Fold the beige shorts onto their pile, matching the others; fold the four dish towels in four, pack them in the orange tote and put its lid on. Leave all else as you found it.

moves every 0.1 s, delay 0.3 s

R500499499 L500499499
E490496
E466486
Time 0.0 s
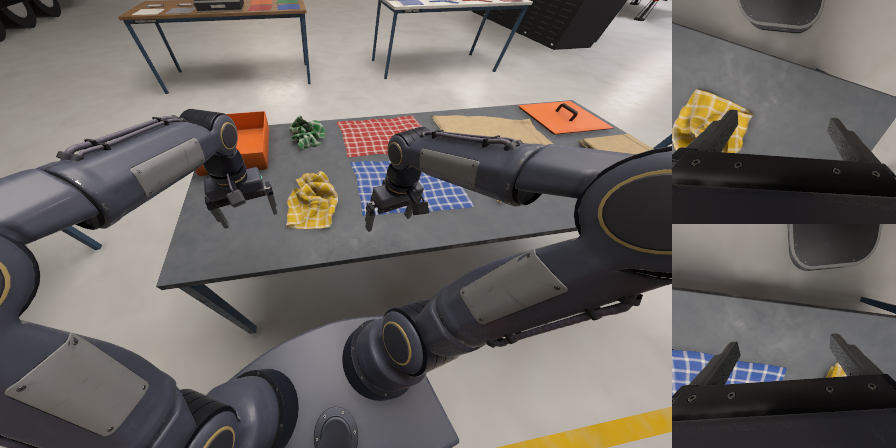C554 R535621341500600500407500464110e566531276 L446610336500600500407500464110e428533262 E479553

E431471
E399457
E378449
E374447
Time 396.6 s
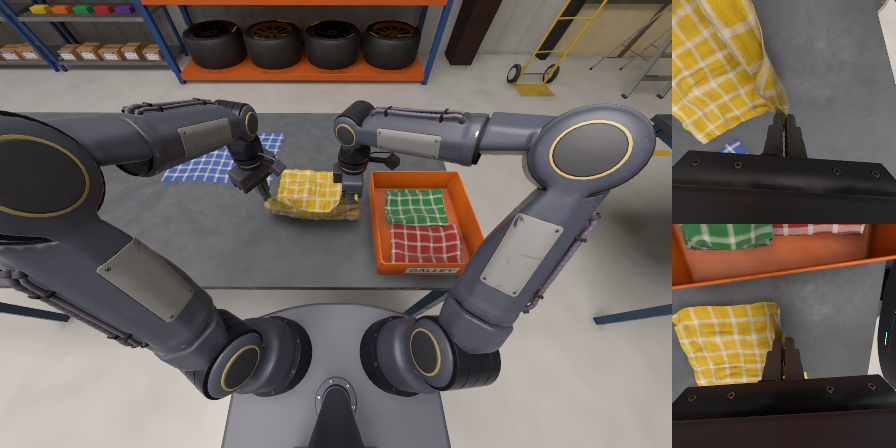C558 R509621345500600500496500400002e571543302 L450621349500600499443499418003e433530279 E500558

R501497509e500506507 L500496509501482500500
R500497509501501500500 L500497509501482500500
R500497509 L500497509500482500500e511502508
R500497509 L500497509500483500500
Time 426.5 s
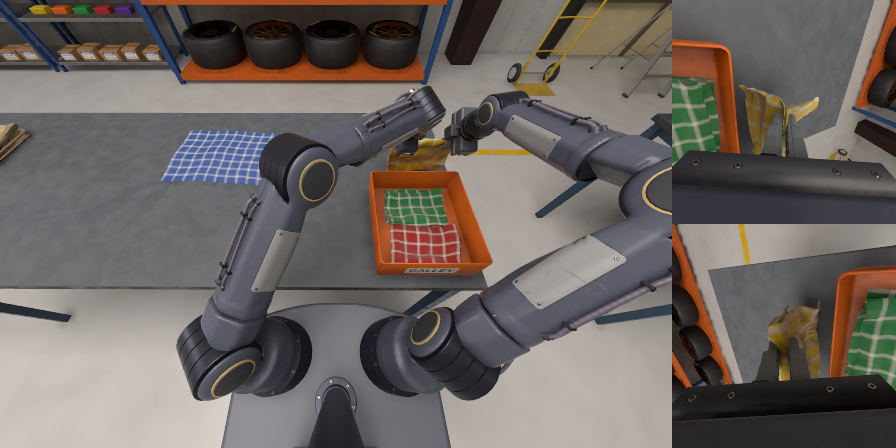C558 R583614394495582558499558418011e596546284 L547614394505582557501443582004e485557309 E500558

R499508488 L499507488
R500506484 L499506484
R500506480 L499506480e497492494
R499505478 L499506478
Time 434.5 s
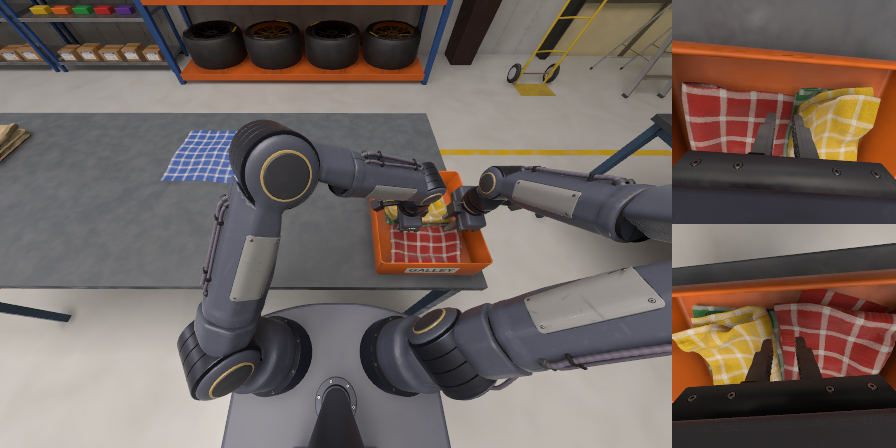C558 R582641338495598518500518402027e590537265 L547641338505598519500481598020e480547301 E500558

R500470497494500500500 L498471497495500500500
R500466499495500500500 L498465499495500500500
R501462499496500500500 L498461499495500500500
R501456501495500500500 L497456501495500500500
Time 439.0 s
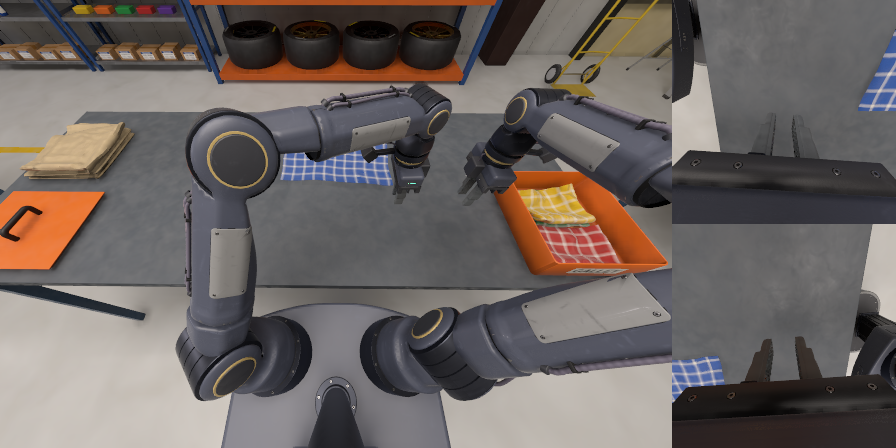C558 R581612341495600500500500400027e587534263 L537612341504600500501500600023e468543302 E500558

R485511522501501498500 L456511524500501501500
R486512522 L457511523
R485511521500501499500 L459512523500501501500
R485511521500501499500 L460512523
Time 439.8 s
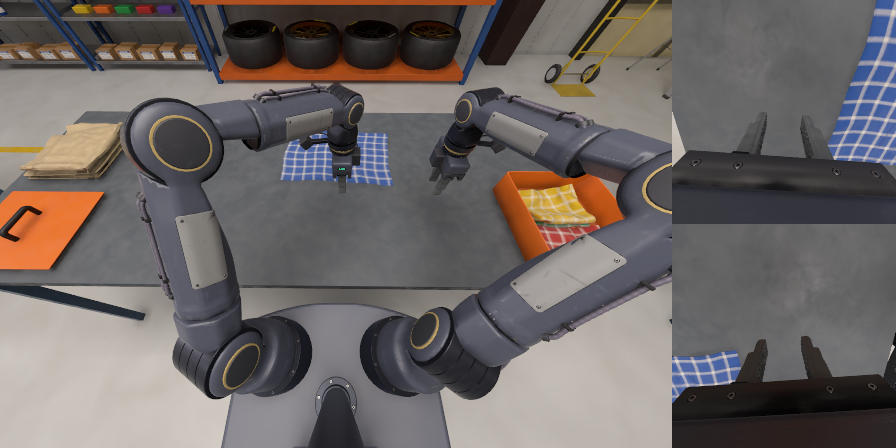C558 R570622359498600500497500400041e593544285 L502622361502600499503501600041e449543306 E500558

R484513522 L463513524
R484513522 L465513524500501500500
R484514522 L464514525500501500500
R483514522 L465514525
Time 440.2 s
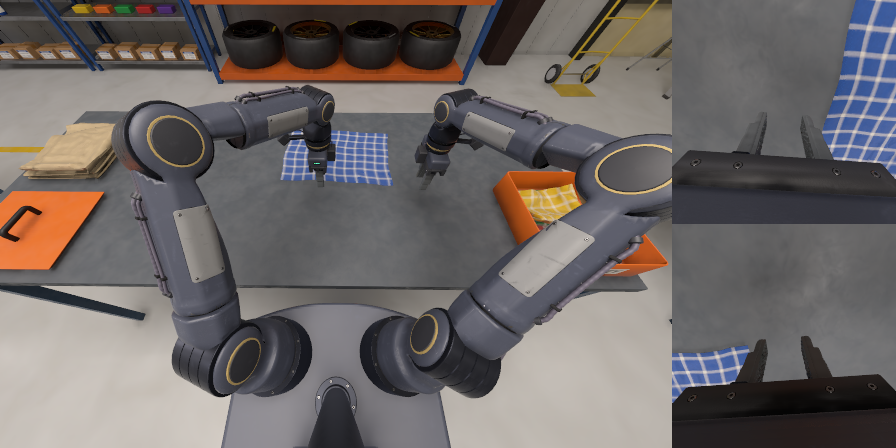C558 R564628368500600499495499400041e591550296 L486628371500600500504500600041e443546310 E500558

R484514521 L467514524
R483514522501501499500e489520525 L468515524
R483515522 L468516524
R483516522 L469515524500501500500
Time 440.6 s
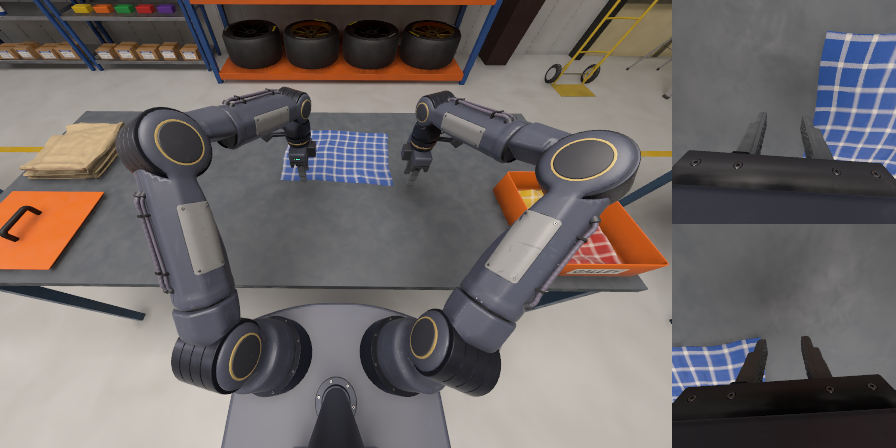C558 R557634378500600499495499400041e588556306 L472634382500600500505500600041e438552314 E500558

R483516522 L470516525
R483515521 L473515524
R489509513 L483510514
hold
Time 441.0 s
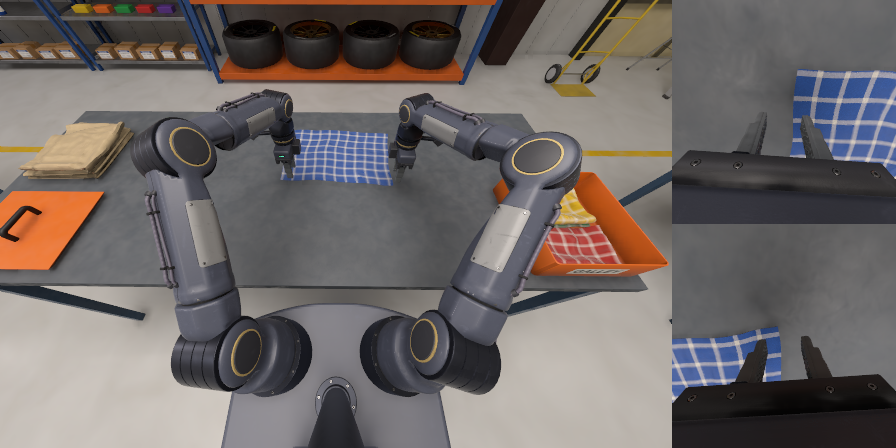C558 R550640387501600500494500400041e583564316 L459640392500600499506501600041e435559320 E500558

L499499499
hold
L500499499
hold
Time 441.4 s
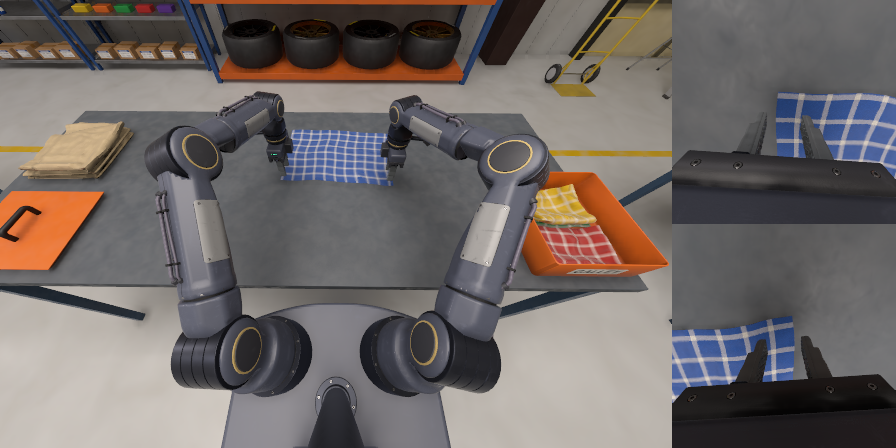C558 R547644392501600500494500400041e578569322 L453644398500600499506501600041e434566324 E500558

R501499499
hold
hold
R500500499
hold
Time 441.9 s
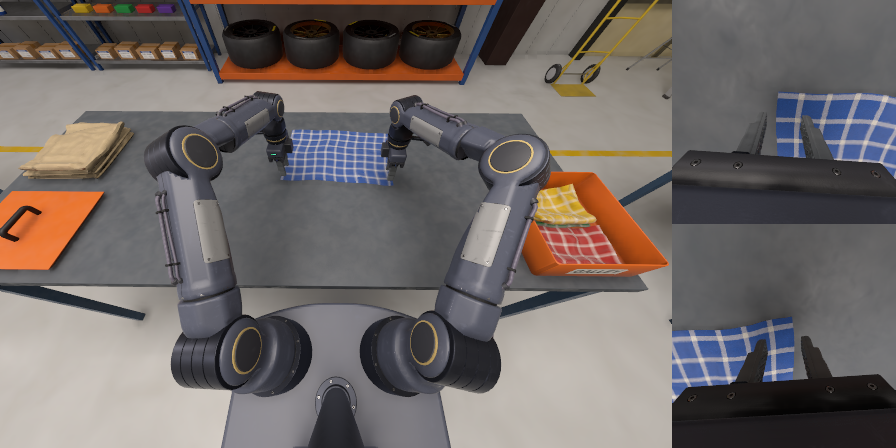C558 R547644392501600500494500400041e578569321 L453644398500600500506500600041e433566324 E500558

hold
R500509500500500501500 L498509501501500500500
R500518500 L497518503
R501521500 L497522502500499500500
R501516500500499500500 L499516501
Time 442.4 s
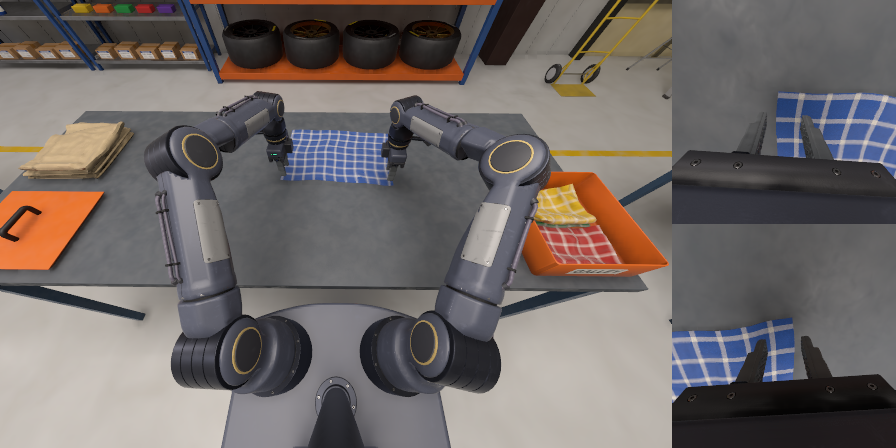C558 R547644392500600500494500400041e578569321 L453644398500600500506500600041e434566324 E500558

R501511499 L499511500501499500500
R500509499 L500508500
R499506499 L500506499
R500505499 L500505499
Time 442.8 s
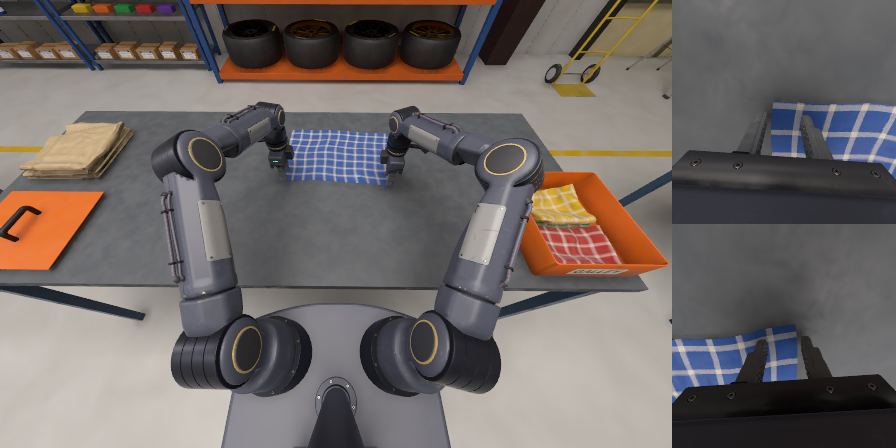C558 R547652392500600500495500400041e579572323 L452652399500600500505500600041e433569326 E500558

R500503499 L500503499
R500502499 L500502499
hold
hold
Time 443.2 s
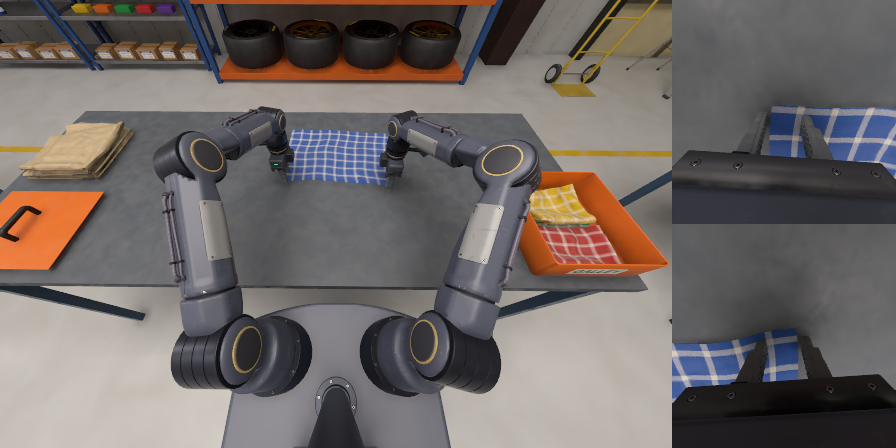C558 R547655392500600500495500400040e579573324 L452655399500600501505499600041e433570327 E500558

R500502499499500500496 L500501499499500500496
hold
hold
R500502498500500500497 L500501498500500500497
R500502498500500500490 L500501498500500500490
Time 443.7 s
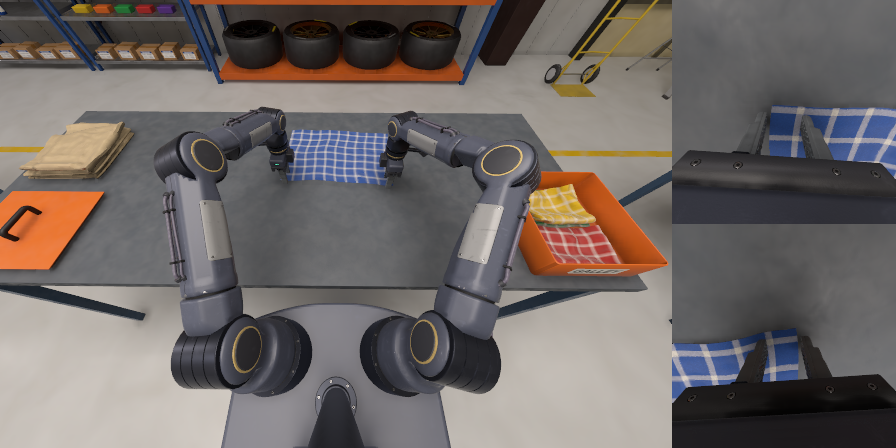C558 R547655393500600500495500400040e579573324 L452655399500600501505499600039e433570327 E500558

hold
R500502498499500500509 L500501498499500500509
R500502498499500500505 L500501498499500500505
hold
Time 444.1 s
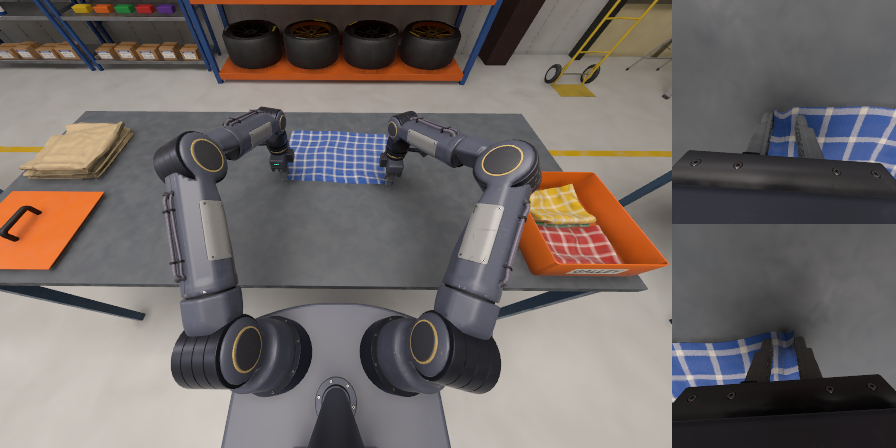C558 R547655393500600501495501400027e579573324 L452655399500600501505499600027e433570327 E500558

hold
hold
hold
hold
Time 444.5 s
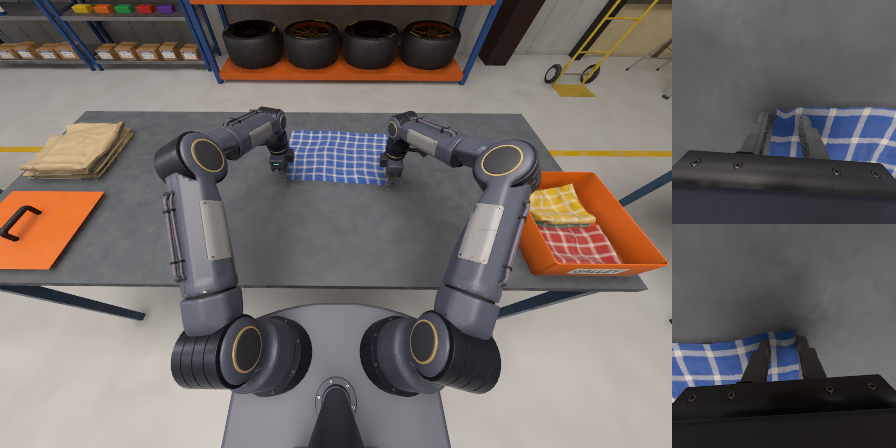C558 R547655393500600501495501400032e579573324 L452655399500600501505499600034e433570327 E500558

R500502498499500500495 L500501498500500500495
hold
hold
hold
R500502498499500500495 L500501499499500500495
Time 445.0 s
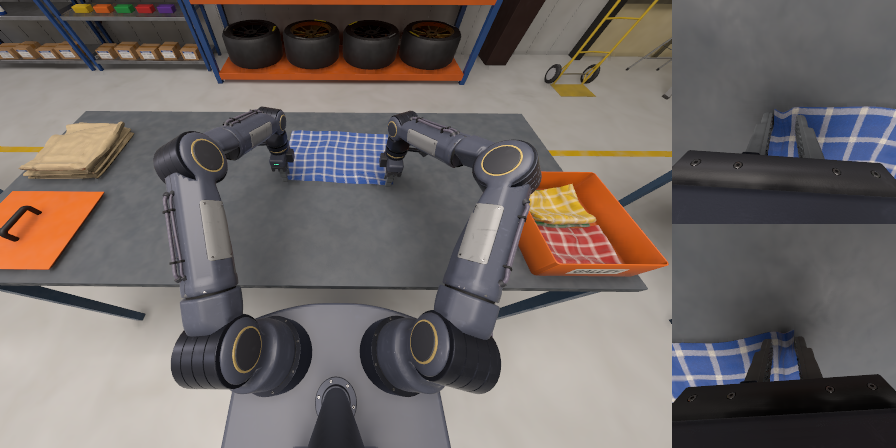C558 R547655393500600500495500400027e579573324 L452655399500600501505499600027e433570327 E500558

hold
hold
hold
R500502498500500500496 L500501498500500500496
hold
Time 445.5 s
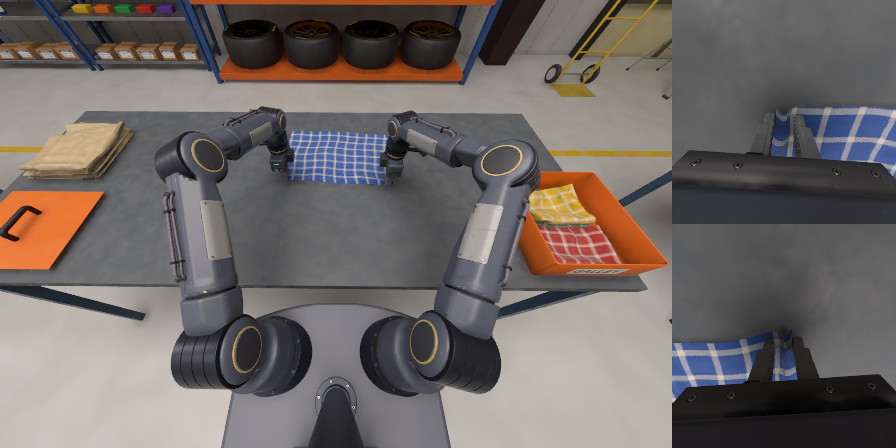C558 R547655393500600500495500400022e579573324 L452655399500600501504499600022e433570327 E500558

hold
hold
R500502498499500500495 L500501498499500500495
hold
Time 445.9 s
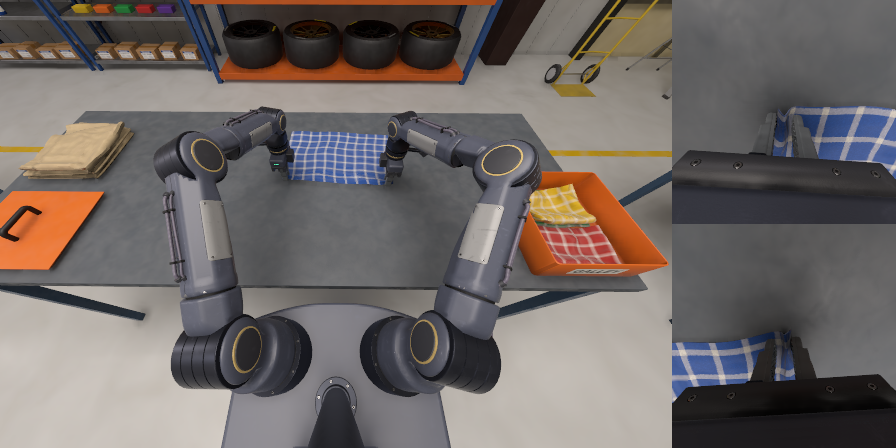C558 R547655393500600501495501400019e579573324 L452655399500600501504499600019e433570327 E500558

hold
hold
R500502498499500500493 L500501499500500500493
R500502498499500500493 L500501499500500500493
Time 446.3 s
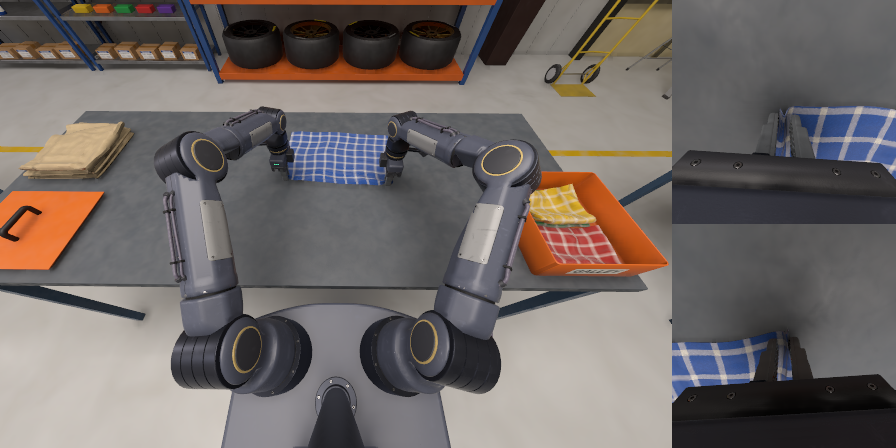C558 R547655393500600500495500400014e579573324 L452655399500600501504499600014e433570327 E500558

hold
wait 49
R500498497 L500498497
R501494495 L499494495499500500500
R501490493500500500495 L499490492499500500495
